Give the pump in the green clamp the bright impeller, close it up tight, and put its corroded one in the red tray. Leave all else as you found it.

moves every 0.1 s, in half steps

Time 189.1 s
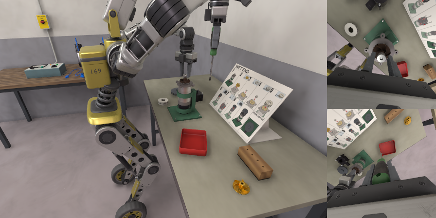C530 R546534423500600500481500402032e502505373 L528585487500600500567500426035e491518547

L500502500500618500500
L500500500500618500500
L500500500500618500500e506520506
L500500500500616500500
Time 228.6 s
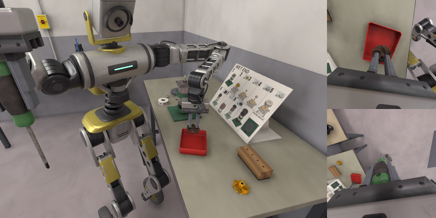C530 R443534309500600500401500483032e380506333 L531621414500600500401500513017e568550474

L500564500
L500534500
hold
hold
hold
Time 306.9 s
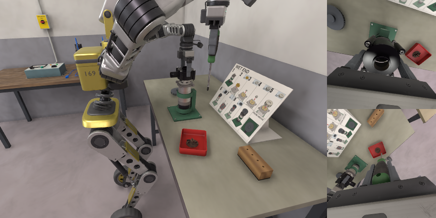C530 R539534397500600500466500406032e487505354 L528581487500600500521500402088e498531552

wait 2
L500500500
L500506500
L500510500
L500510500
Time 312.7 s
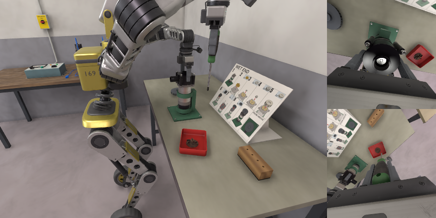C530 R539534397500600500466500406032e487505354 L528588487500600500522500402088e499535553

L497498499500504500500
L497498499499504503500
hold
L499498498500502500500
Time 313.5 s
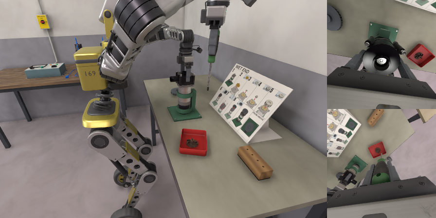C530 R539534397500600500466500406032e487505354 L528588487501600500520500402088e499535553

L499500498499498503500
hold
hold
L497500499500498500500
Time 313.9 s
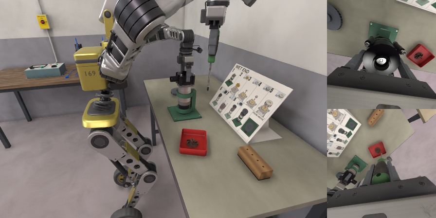C530 R539534397500600500466500406032e487505354 L528588487500600500521500402088e499535553

L498498501500496500500
L498498501499494503500
hold
L497498499498500501500
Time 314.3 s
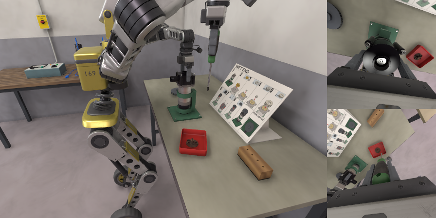C530 R539534397500600500466500406032e487505354 L528588487500600500523500403088e499535553

L497498499500504500500
L497498499501506502500
L497498499501506502500
hold
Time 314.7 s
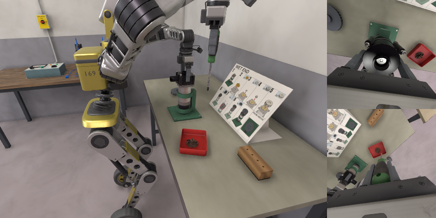C530 R539534397500600500466500406032e487505354 L528588487500600500519500402088e499535553

L499498498498504501500
L499498498498500501500
L499498498500496500500
L499500498
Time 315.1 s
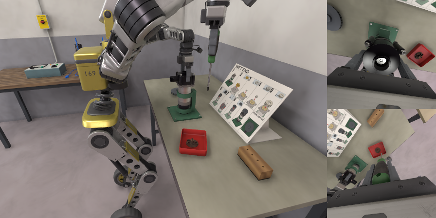C530 R539534397500600500466500406032e487505354 L528588487500600500520500402088e499535553

L498502501
L498502501498498501500
hold
hold
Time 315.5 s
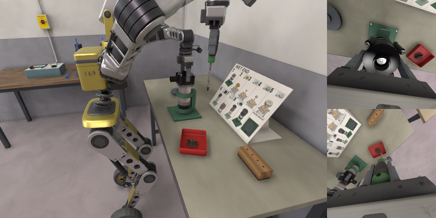C530 R539534397500600500466500406032e487505354 L528588487501600500521500402088e499535553

L497500499501496502500
L497498499499494503500
L497498499499492503500
hold
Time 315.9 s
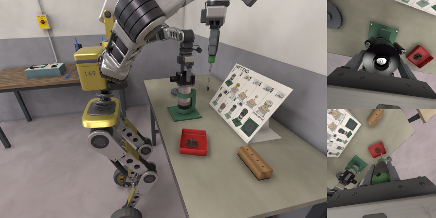C530 R539534397500600500466500406032e487505354 L528588487501600500524500403088e499535553

L497498499499500503500
L497498499499506503500
L497498499500508500500
L497498499500506500500
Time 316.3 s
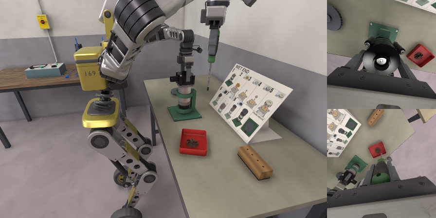C530 R539534397500600500466500406032e487505354 L528588487501600500520500402088e499535553

L497498499501508502500
L497498499499508503500
L497498499498504501500
L497498499498498501500e499492498
L497500499
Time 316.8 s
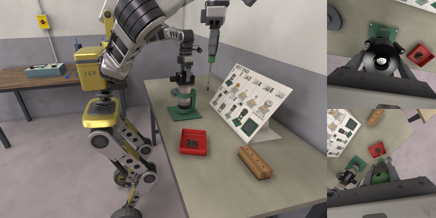C530 R539534397500600500466500406032e487505354 L528588487500600500521500402088e498535553

L497500499501500502500
hold
hold
L499502498500500500522
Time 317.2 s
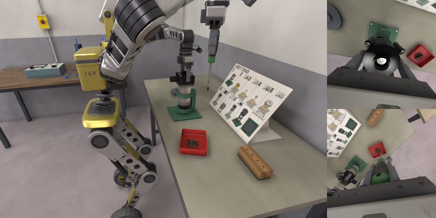C530 R539534397500600500466500406032e487505354 L528588487500600500521500402088e498534553

L499500498
hold
hold
hold
hold
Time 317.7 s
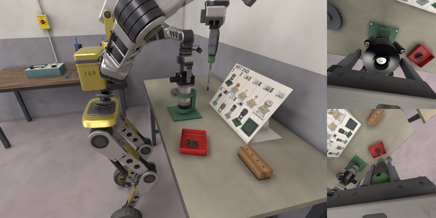C530 R539534397500600500466500406032e487505354 L528588487500600500521500402110e499534553

L500472500
L498444501
L499432503
R499500503500496500500 L497436509501502502500
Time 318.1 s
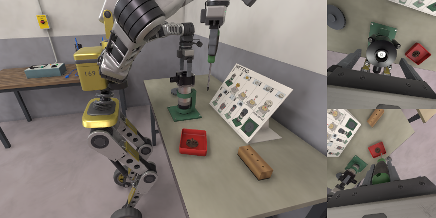C530 R539534397500600500466500406032e487505354 L528578487500600500521500402110e498530552

R495500522500474500500 L490442533498506501500
R490502544500448500500 L481448560500510500460
R485504569500424500500 L473458587500514500460
R482506583500406500500e527486530 L468466602500516500466e436498575
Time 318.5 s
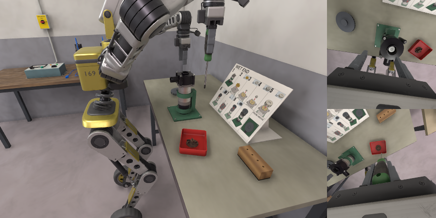C530 R537535406500600500502500400032e490505357 L524567499500600500514500401070e490527561

R481506588501396502500e529484538 L466472610500518500500e427504576
R479506590501394502500e533488540 L465474611501518502500e419500569
R481506588503396501500e535492544 L466476610501518502500e415498560
R481506588503396501500e537494550 L466476610501518502500e418508553
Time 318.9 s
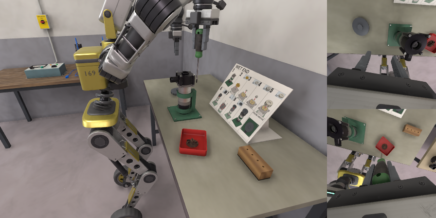C530 R532536426500600500573500431032e498501366 L516561523500600499501499400059e473527577

R481506588500394500500e538496554 L466476610503518501500e418510543
R481506588500394500500e538498559 L469478603500518500500e423508536
R481506588501396502500e538500563 L474480581500514500500e441510524
R481506588501396502500e536504567 L480486558501508502500e464510514
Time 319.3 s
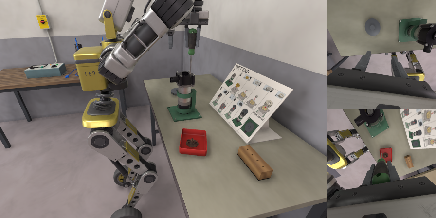C530 R528538446500600499600500505032e506501380 L509556544500600499488499401059e456530585

R481508588503394501500e534506571 L492494532503504501500
R481506588503394501500 L498498511
R480506587500396500500
R482506583500402500500 L502500499500500500500
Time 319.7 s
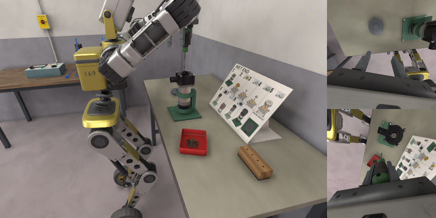C530 R524539465500600500566500575032e513503397 L508555549500600500486500401059e454530585

R485506569500420500500
R489504550502440499500e508506545
R495502525502468499500e501500521 L499500498
hold
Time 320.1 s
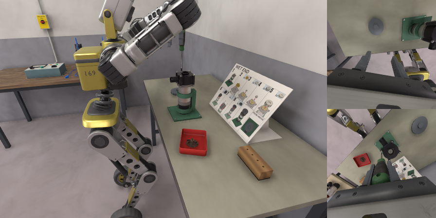C530 R521540476500600500526500597032e516505407 L508555548500600500486500401059e454530585

hold
hold
R499518498
R498536497
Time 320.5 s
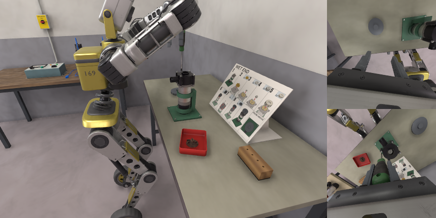C530 R521542476500600500526500597032e516505407 L508555548500600500486500401059e454530585

R499538498499500503500
R500526500499506503500
R500512500500542500500
R500512500500582500500
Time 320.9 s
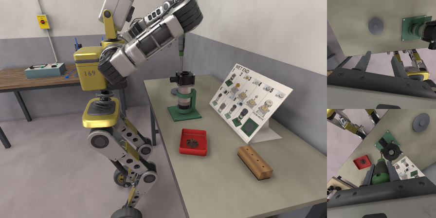C530 R521547476500600500538500592032e517507406 L508555548500600500486500401059e454530585

R500510500498602501500e482474498
R500510500498604501500e478470500
R500510500498604501500e478474500
R500510500498606501500
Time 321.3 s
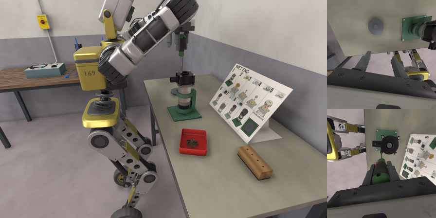C530 R521547476500600501592500540032e512501405 L508555548500600500486500401059e454530585

R500510500498606501500
R500510500498604501500
R500510500498604501500e473472506
R500510500498606501500
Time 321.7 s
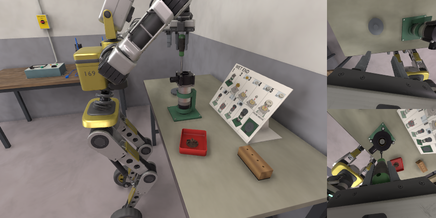C530 R521547476500600501593500463032e507495405 L508555548500600500486500401059e454530585

R500510500498606501500
R500510500498604501500
R499510498498604501500e469474511
R499510498498606501500e465472513
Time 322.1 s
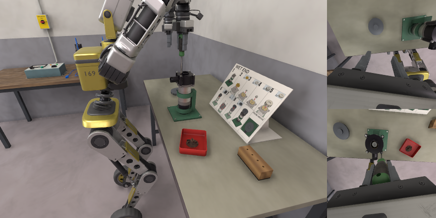C530 R522547476500600501539500408032e501489407 L508555548500600500486500401059e454530585

R499510498498606501500e465474516
R499510498498604501500e469480515
R497510499498604501500e482490512
R498510501498606501500e494498506
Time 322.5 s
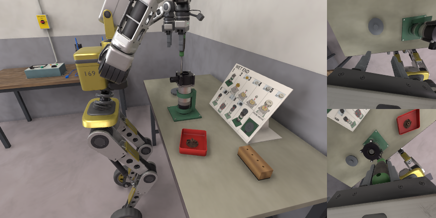C530 R521547476501600500462501407032e494485409 L508555548500600500486500401059e454530585

R500510500499606503500e501500502
R499508498499598503500e506502498
R497498499498560501500e511506495
R498486501500514500500
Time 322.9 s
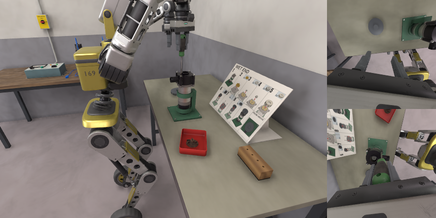C530 R521547476500600500414500449032e495485409 L508555548500600500486500401059e454530585

R500484500501456502500
R500492500501410502500
R503500501500392500500
R501500502500388500500
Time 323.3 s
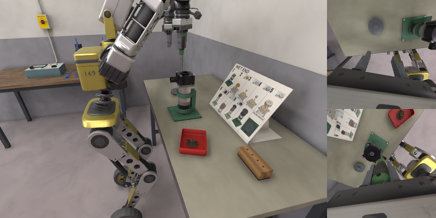C530 R521545476500600500453500412032e501490407 L508555548500600500486500401059e454530585

R498498501500386500500
R500498500500386500500e523522495
R500500500501388502500
R498500501501388502500e522522498
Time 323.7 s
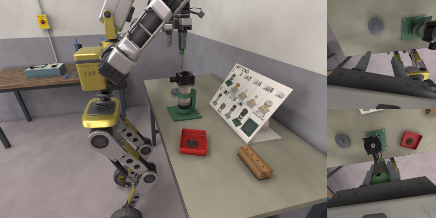C530 R521545476499600500536500407032e507495406 L508555548500600500486500401059e454530585

R500500500500386500500
R500500500500386500500
R500500500500386500500
R500500500501386502500
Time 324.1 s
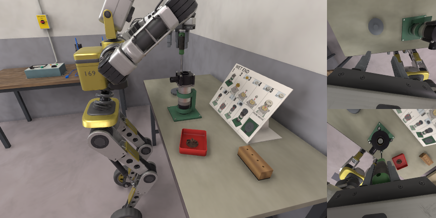C530 R521545476500600500594500467032e513501406 L508555548500600500486500401059e454530585

R498500501501388502500e518524502
R498500501500388500500
R498500501500386500500
R500500500500386500500e511516502
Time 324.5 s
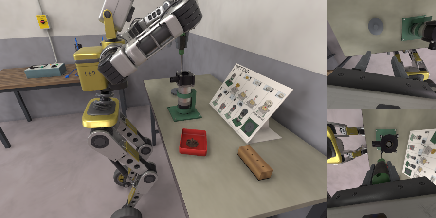C530 R521545476500600500587500550032e517507407 L508555548500600500486500401059e454530585

R500500500501386502500e503506498
R499498498501386502500e498496497
R499498498500386500500
R499500498500386500500e500500500
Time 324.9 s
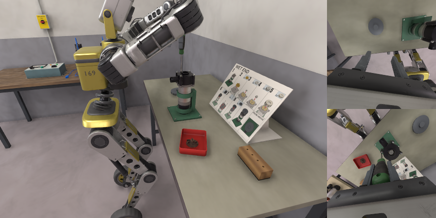C530 R521544476500600500518500598032e518508407 L508555548500600500486500401059e454530585

R500502500500386500500e499500498
R500498500500396500500e502504499
R500498500500434500500
hold
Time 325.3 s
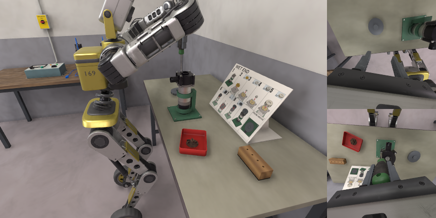C530 R521544476500600500450500586032e518509407 L508555548500600500486500401059e454530585

R500500500
R500500500500500500500
hold
R500502500
R500514500
R500524500500508500500
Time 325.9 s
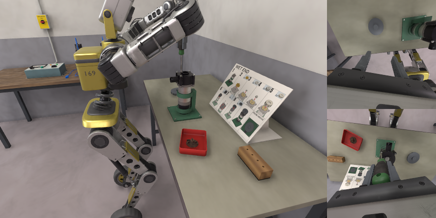C530 R521546476500600500448500586032e519510407 L508555548500600500486500401059e454530585

R500518500500548500500
R501508502500590500500e487478494
R501510502500610500500e481472493
R501510502500614500500e481472496
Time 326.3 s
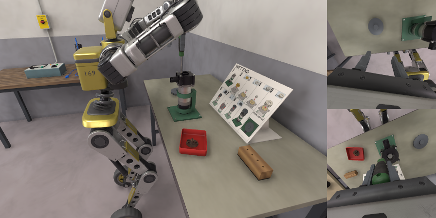C530 R521547476500600500502500600032e516506405 L508555548500600500486500401059e454530585

R501510502500614500500e480474499
R501510502498616501500e478474500
R501510502498616501500e478474500
R500510500500614500500e477472501
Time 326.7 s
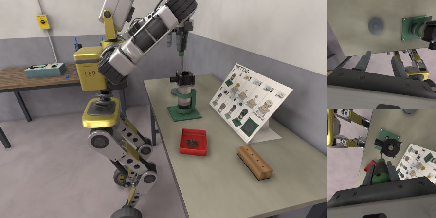C530 R521547476500600500577500563032e512500405 L508555548500600500486500401059e454530585

R500510500500614500500e475472502
R500510500498614501500e473472506
R501510502498614501500
R500510500498616501500
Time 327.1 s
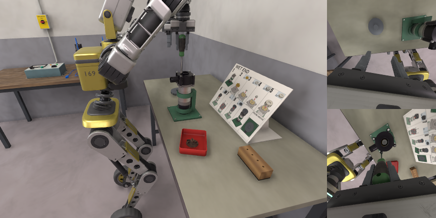C530 R521547476500600501599500483032e505493406 L508555548500600500486500401059e454530585

R500510500498616501500
R500510500498614501500e464470514
R500510500498614501500e460468516
R497510499498616501500e461472518
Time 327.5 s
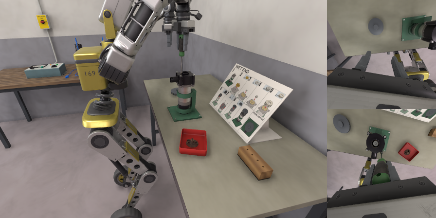C530 R522547476500600500551501414032e498487408 L508555548500600500486500401059e454530585

R499510498498616501500e473484513
R500510500498614501500e490494507
R500510500498614501500e504502500
R497510499498616501500e506504498
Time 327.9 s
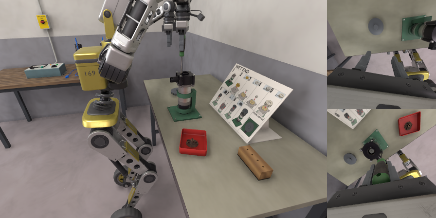C530 R522547476500600500468500405032e494485410 L508555548500600500486500401059e454530585

R499510498500616500500e503502498
R499508498500606500500e498498501
R500496500499566503500e495498503
R500486500498516501500
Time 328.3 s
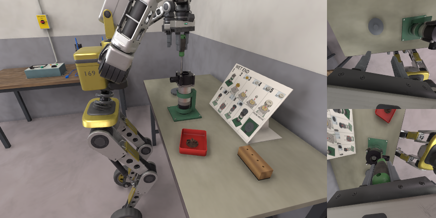C530 R522547476500600500414500449032e494485410 L508555548500600500486500401059e454530585

R498486501500458500500
R499492503502410499500
R503498501501390502500
R503500501501388502500
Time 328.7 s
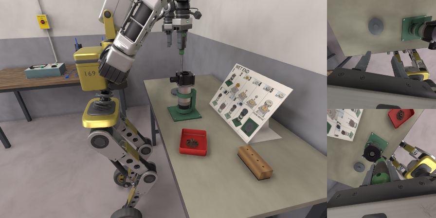C530 R522545476500600500453500412032e499488408 L508555548500600500486500401059e454530585

R500500500500388500500
R498500501500386500500e529524493
R498500501500386500500e521520496
R500500500500386500500e519520497
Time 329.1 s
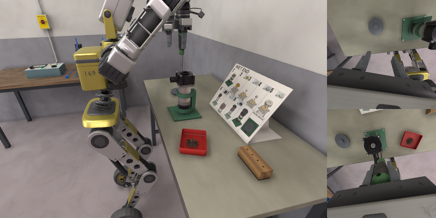C530 R521545476500600500536500407032e506494406 L508555548500600500486500401059e454530585

R500500500501386502500
R499500503501388502500
R499500503501388502500e523526499
R500500500500386500500
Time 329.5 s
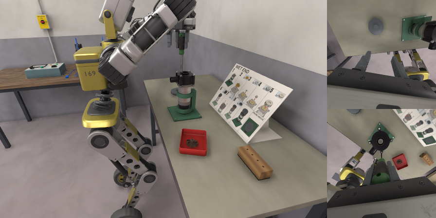C530 R521545476499600500594501467032e512500406 L508555548500600500486500401059e454530585

R499500498502386499500
R499500498500386500500
R500498500500386500500
R498500501501388502500e516524506
